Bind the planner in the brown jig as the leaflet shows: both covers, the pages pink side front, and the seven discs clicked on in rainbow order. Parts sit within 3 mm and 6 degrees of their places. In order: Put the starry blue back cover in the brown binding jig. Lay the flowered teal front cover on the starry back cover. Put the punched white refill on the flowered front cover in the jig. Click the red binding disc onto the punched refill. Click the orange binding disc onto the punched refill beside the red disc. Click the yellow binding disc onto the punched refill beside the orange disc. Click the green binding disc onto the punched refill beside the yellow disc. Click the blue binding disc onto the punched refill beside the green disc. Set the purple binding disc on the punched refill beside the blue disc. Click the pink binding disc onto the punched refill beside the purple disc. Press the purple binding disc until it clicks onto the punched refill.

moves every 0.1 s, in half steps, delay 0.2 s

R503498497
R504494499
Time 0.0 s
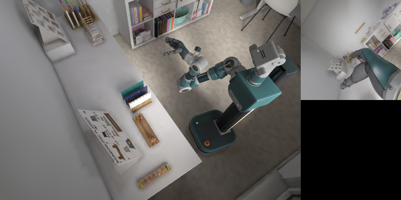C563 R519694443401505514514498599096t515488623i521606624m504606625r487607622l472604602e557774426

R504480499e501482501
R501464499e503468503
R503456497e503460503
R504462499e504466502
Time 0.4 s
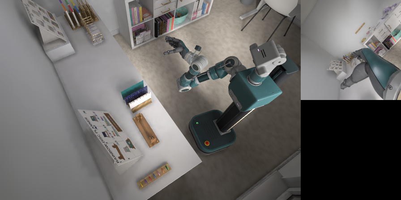C563 R519691443401505514514498599096t515488623i521606624m504606625r487607622l472604602e556772426

R504474499e504478502
hold
hold
hold
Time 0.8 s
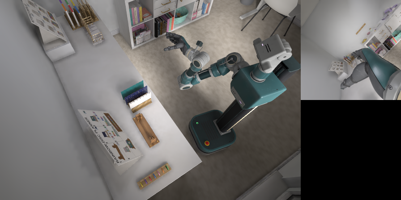C563 R519685443401505514514498599096t515488623i521606624m504606625r487607622l472604602e557764426

hold
hold
B502501500
B511502500
B523505500
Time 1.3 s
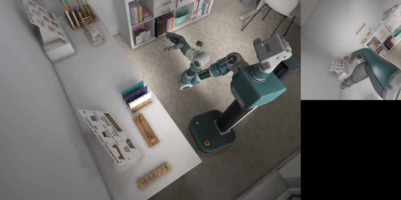C563 R519685443401505514514498599096t515488623i521606624m504606625r487607622l472604602e557764426

R496502496 B535507500
B543509500
B547510500
B546510500
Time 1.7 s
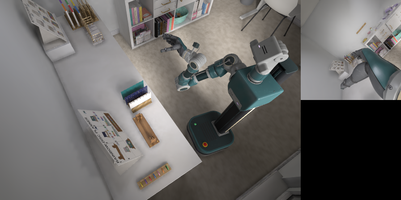C563 R512685439401505514514498599096t515488623i521606624m504606625r487607622l472604602e549764422

B541508500
B532506500
B520504500
B508502500
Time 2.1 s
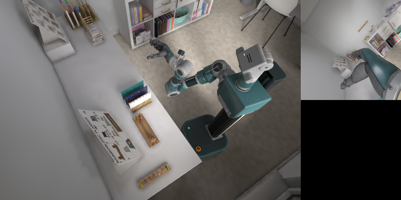C563 R493685428401505514514498599096t515488623i521606624m504606625r487607622l472604602e532764412

hold
hold
hold
hold
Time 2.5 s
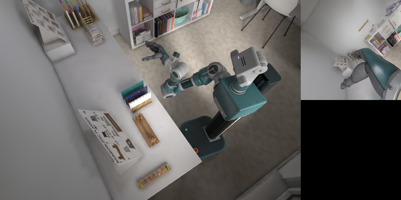C563 R490685426401505514514498599096t515488623i521606624m504606625r487607622l472604602e527764409

hold
hold
hold
hold
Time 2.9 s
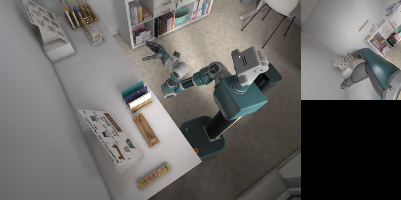C563 R489685426401505514514498599096t515488623i521606624m504606625r487607622l472604602e527764409

hold
Ri501500500r500492501l500499501
Ri502500500m501500500r500462496l502480507
Rm502500500r502438471l505448498
Ri502500500m502500500r503449450l507439471
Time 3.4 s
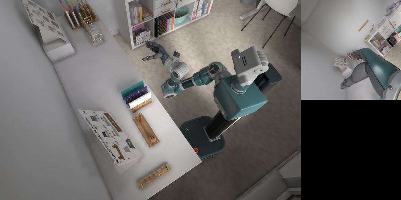C563 R489685426401505514514498599096t515488623i522605624m504606625r487600622l472603603e527764409

Rr503477453l505462452
Rl502489465
Rr500500492l500501484
hold
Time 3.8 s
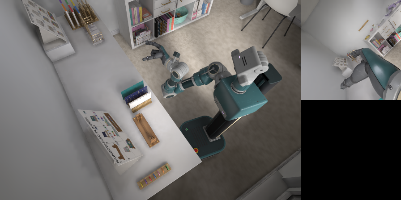C563 R489685426401505514514498599096t515488623i524605624m506606625r490540571l479538568e527764409

R492496483512494495500t500505501i500491501m500494500r500500499e505506487
R472490455533482483500t500511501i500486501m500489500l500500499e505506479
R457488433548474475500t500512501i500487500m500488500
R456488429554472473500t500513500i500489500m500488500
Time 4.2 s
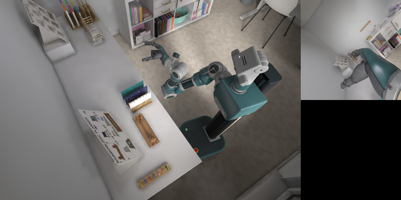C563 R488685423401508511510491599095t515491624i524599625m506602625r490540566l479539560e528764408

R459494432554474473500t500512500i500488500m500488500
R460498433554474473500t500513500i500488500m500488500e488484528
R463504433555474474500t500512500i500488500m500488500e489482532
R466508436555474474500t500511500i500488500m500488500
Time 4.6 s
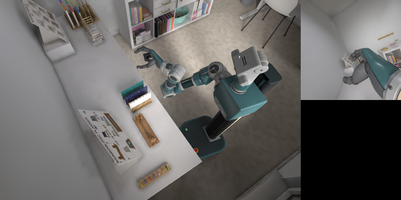C563 R478684408404527498485455588061t515508624i524582625m506586625r490540566l478539560e526762408

R470514438556474475500t500510500i500488500m500488500
R471520439556474475500t500509500i500489500m500488500
R474526445556474475500t500510500i500494500m500490500
R475528449556474475500t500509500i500497500
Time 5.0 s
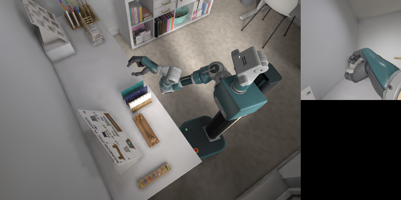C563 R470688394412547496459430558032t515522624i524567626m506570625r490540566l478539560e524759414

R476532454556474475500t500504500m500497500e491478535
R479538459556474475500t500502499i499498499m500498499
R482542465556474475500t501509497i499495498m500495498r500501498l501500498
R484544468556472475500t500501500i500501500m501500500r499500500l501500500
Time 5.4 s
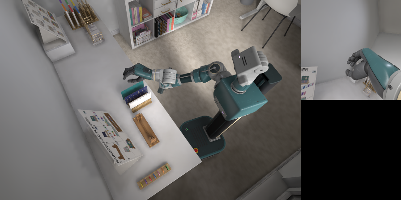C563 R464695384423563503438424517017t515530624i524562626m506562625r490540566l478539560e522755419

R486548473555472477500i500502501m500501501e496478534
R487550480553472475500m500502501r500500501l500500501e495474542
R489552485553470475500e497476541
R492554491553468475500e500480535
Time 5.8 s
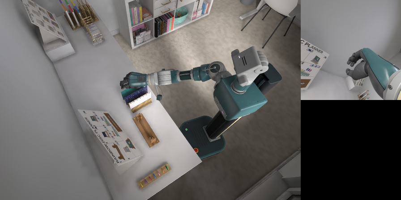C563 R461706379433572517426438474014t515532624i523562625m506561625r490540566l479539560e521750426

R494556497551468475500
R494558503548466472500
R497558508547464471500
R499558514545462472500
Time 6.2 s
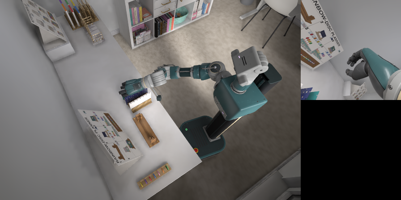C563 R459716378441575530427465441015t515532624i523562625m506562625r490540566l479539560e520745433

R502558520542460472500
R506558527540458469500
R509556533535456468500
R511554536531454466500
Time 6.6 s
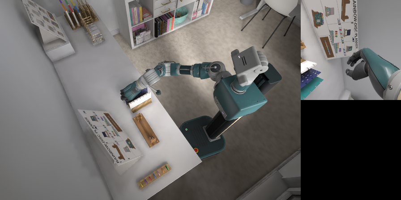C563 R459731382447575540448508415015t515532624i523562625m506562625r490540566l479539560e521743439

R515552543525452466500
R519550548517450465500
R520544552509448465500
R523538558499446466500
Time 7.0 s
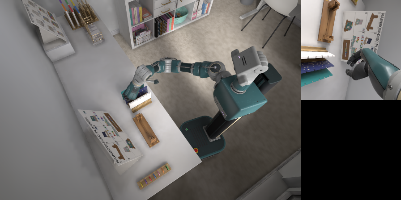C563 R461743391452579538486536408015t515532624i523562625m506562625r490540566l479539560e523741446

R524526559486446470500
R523514560473448476500e532502547
R519502559464456484500e533502545
R513494556458466493500
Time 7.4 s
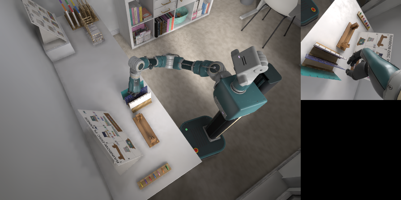C563 R466751402460590515531529409015t515532624i523562625m506562625r490540566l479539560e528741455

R507500543463476498500
R503518524476486500500
R502524509489494500500
R501516501
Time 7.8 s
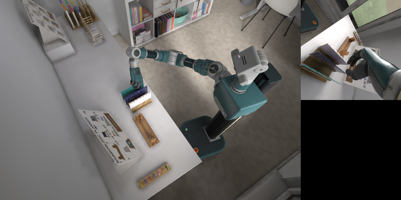C563 R468751412464591481552503414015t515532624i523562625m506562625r490540566l479539560e536743463

R503504500
hold
hold
hold
hold
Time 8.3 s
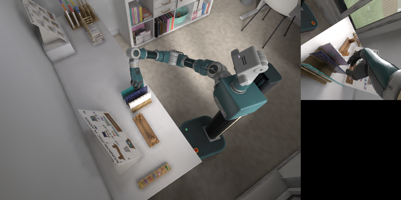C563 R468755413464591478553500415015t515532624i523562625m506562625r490540566l479539560e537745464

hold
R506498497
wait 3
R506530495
R509560492500498500500
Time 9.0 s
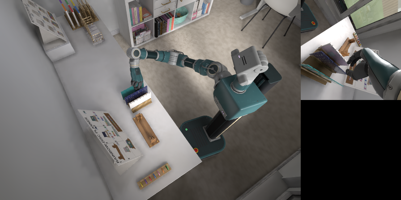C563 R469754413464591478553500415015t515532624i523562625m506562625r490540566l479539560e538745464

R509570492
R507562493499498501500
R506552495
R504542499
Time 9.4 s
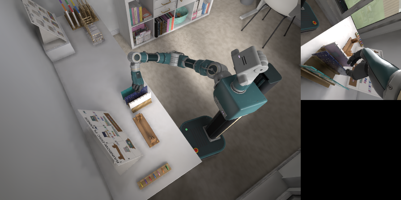C563 R470765412465591478554500416015t515532624i523562625m506562625r490540566l479539560e541749465

R503524500
hold
hold
Rt500503500i500497500m500497500
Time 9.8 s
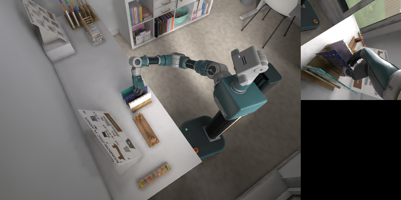C563 R470774411464591477554500416015t515532624i523562625m506562625r490540566l479539560e543752465

Rt500505500i500495500m500495500
Rt500505500i500495500m500495500
Rt500504500i500494500m500495500
Rt500504500i500494500m500495500
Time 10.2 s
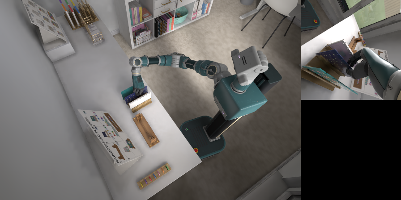C563 R470774411464591477554500416008t515535624i523558626m506558625r490540566l479539560e543752465

Rt500504500i500494500m500495500
Rt500504500
Rt500504499i499497499m500499499r500500499l500500499
Rt500508497i499496498m500498498r500500497l500500497
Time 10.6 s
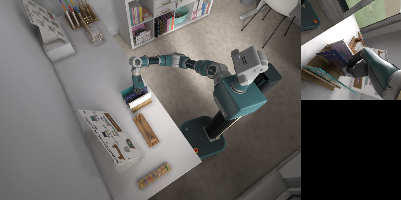C563 R470774411464591477554500416000t515538625i524553626m506553626r490540566l479539560e543752465

Rl501500497
Rt501509497i499494498m499495498r500500497
R503492497r500500497l501501497
R503464497r500500497
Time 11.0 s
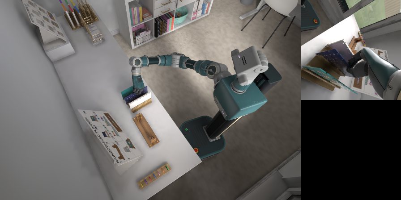C563 R470774411464591477554500416000t515539624i524553626m507553625r490540563l479539557e543752465

R503430500
R503400500r500501497l500501498
R504384499
R504384496500504500500e466452493
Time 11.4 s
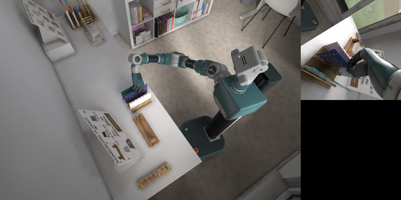C563 R470764411464591477554500416000t515539624i524552626m506552625r490540560l479540554e542750465

R506400486501508499500e479448503
R513438464501524501500r499501499l500501499e495466513
R518474440501542501500e511494515
R523496427500552500500
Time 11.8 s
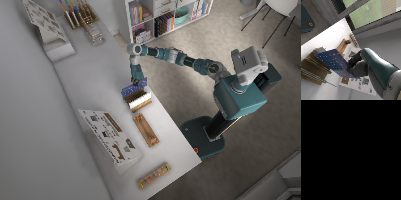C563 R470743410464591478552500414000t515539624i524552626m506552625r490541558l479541553e535740464

R522502423499552501500
R522504423497552503500
R522504423497554503500
R523504422499554501500
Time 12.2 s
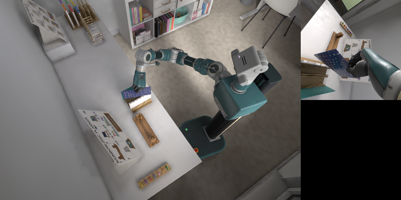C563 R474740395459591495515501401000t515539624i524552626m506552625r490542558l478542552e536739466

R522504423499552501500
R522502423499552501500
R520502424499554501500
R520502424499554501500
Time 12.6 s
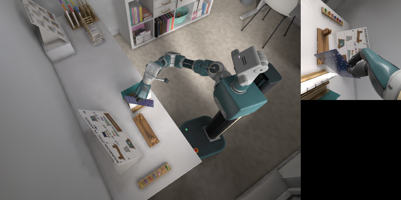C563 R478742379459591511476501403000t515539624i524552626m506552625r490542558l478542552e532742459

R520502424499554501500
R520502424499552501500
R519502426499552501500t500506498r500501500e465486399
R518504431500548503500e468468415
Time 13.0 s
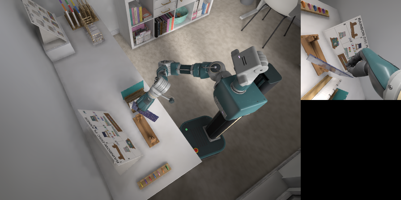C563 R482743363467591526440501420000t515542624i524550625m506550624r490542558l478542552e522743441

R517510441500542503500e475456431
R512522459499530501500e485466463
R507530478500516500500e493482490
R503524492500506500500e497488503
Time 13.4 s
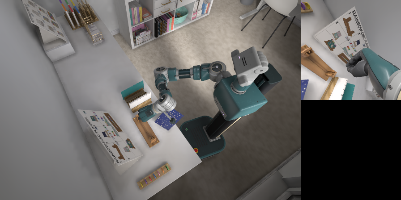C563 R486745350476591535417500444000t515542624i524550625m506550624r490543558l478542552e515737422

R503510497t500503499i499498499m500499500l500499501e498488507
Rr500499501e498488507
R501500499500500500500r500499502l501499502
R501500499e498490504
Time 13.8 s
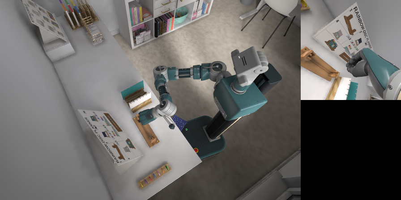C563 R486749348478591536414500448000t515542624i523550625m506550625r490543558l478541553e514733421

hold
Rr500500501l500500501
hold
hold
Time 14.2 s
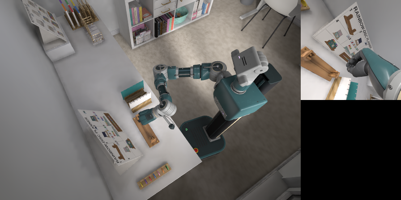C563 R486749348478591536414500449000t515542624i523550625m506550625r490542560l479540554e513731421

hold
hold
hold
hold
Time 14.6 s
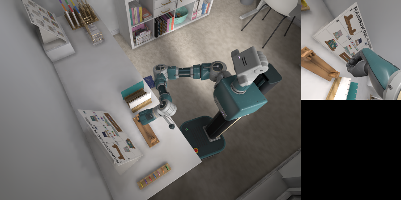C563 R486749348478591536414500448000t515542624i523550625m506550625r490542560l478540555e513731421

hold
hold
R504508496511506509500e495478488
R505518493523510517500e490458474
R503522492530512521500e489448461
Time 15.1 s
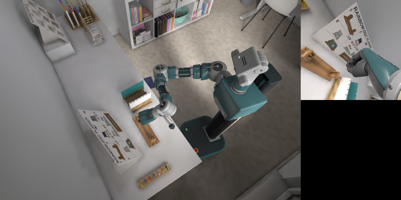C563 R486749348478591536414500448000t515542624i523550625m506550625r490542560l478540555e513731421

R502520493529512520500e490448463
R500512497516508512500e496460472
Re497474494
hold
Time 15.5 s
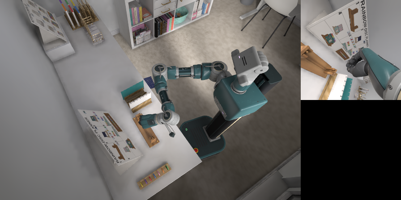C563 R486753348471578555411498455000t515542624i523550625m506550625r490542560l478540555e511721414

R503500500500500500500e500488497
Re500490500
hold
hold
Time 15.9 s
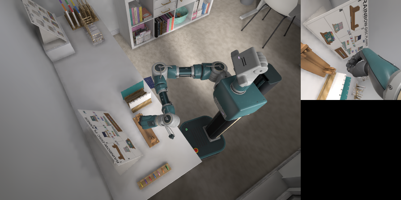C563 R486754348470576557410497457000t515542624i523550625m506550625r490542560l478540555e511717413

hold
R504460510501494499500t500503499i500498499
R505428526502488496500t501500500i500501500m501502500r500499501l501499501
R507438558503472492500t500494500i501507500m501507500r500500502l500500502e510452591
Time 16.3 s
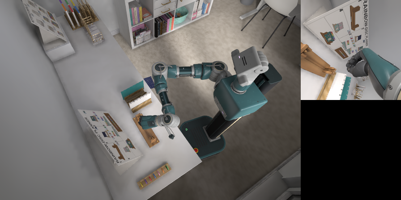C563 R486753348470576557410498456000t515542624i523550625m506550625r490542560l478540555e511717413

R510472588506456486500t500491501i501510500m500511500r500501503l500500503e525468637
R510490605508450485500t500491501i500509500r500501503
R508494604508448485500r500500502l500500502
R509492601506448483500t500498500
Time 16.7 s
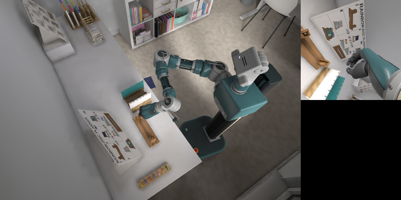C563 R487742362462577551424505435009t515535624i524558625m506559625r490542563l478540557e513709431

R511492601506448483500r500499501
R510492602508448482500l501499501
R508494604508448482500r500499501
R506492604506448483500r500499501
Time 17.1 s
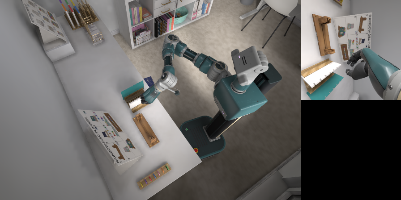C563 R488741384453580538455516412015t515532624i524562625m506562625r490541565l478540559e529710464

R504492605506448483500
R506492604506446483500
R506492604506446483500
R504490602508448485500
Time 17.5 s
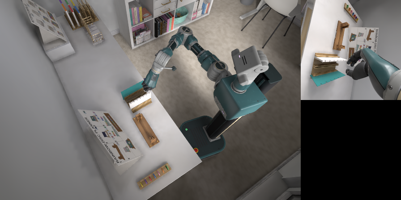C563 R489739407451584523494523403015t515532624i524562625m506562625r490540566l479539560e552711483

R504492602509448483500
R504492602509446483500
R505492594508450485500
R505496558506468489500
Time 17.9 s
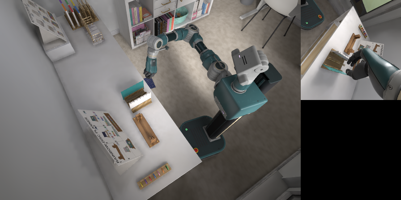C563 R490737428453588508534526410015t515532624i524562625m506562625r490540566l479539560e563711489

R503498521
hold
R501500499
hold
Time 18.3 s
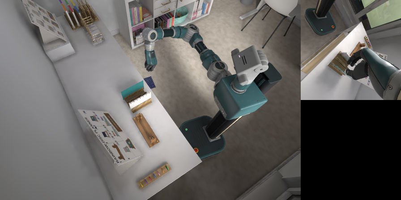C563 R490737439458591501553526419015t515532624i524562625m506562625r490540566l479539560e563711489

R503500500
hold
hold
R525508539506514495500
R549516580512528492500
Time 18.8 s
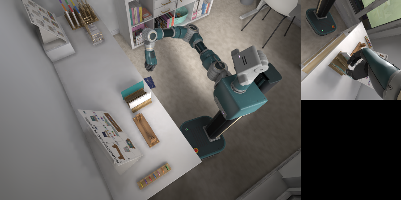C563 R490737439458591502552526419015t515532624i524562625m506562625r490540566l479539560e563711489

R560520597513534491500e580508527
R560520594513532491500e574510521
R556520593513532491500e570508517
R556520593515534489500e570502511
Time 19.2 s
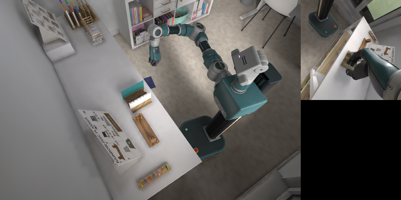C563 R500741456465592517537530412015t515532624i524562625m506562625r490540566l479539560e574712493

R557522594515534489500e566502510
R557520594515532489500
R555520596513532491500
R555520596513534491500
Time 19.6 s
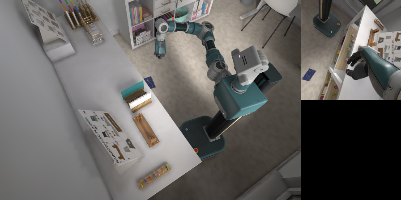C563 R512745478478592533518537409015t515532624i524562625m506562625r490540566l479539560e589713495

R554520594515534489500
R549520586515530489500
R530512554509518495500
R512504519
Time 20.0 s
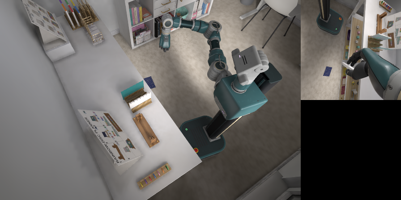C563 R524750499495589545498545411015t515532624i524562625m506562625r490540566l479539560e602712495

hold
R499498496501500499500
hold
hold
